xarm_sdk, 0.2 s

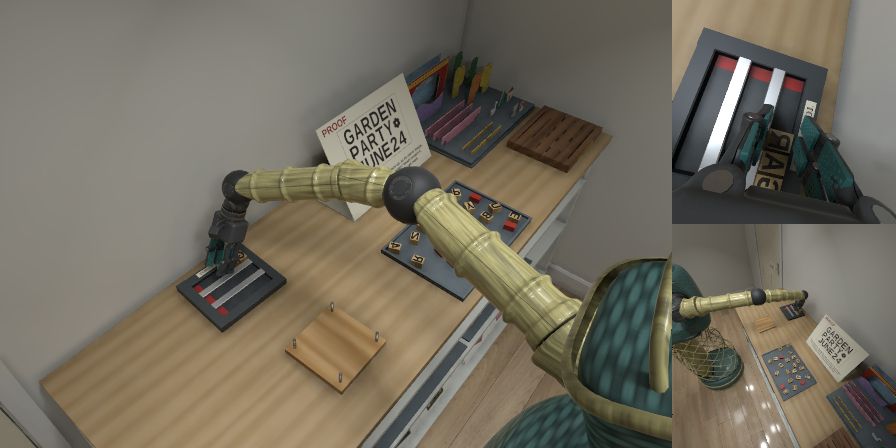R 1010 -105 52, -1 43 -90, 100 3 1, 38. Base. Camera 124 343 1149, 50 -50 -71, -70 -71 1
arm.set_servo_cartesian([1009.9, -105.3, 52.2, 179.6, -25.3, 92.1])
arm.set_gripper_position(290)
base.move(0.0, 0.0, 0.0)

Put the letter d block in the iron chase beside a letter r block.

arm.set_servo_cartesian([1009.8, -106.6, 60.7, 180.2, -25.5, 91.3])
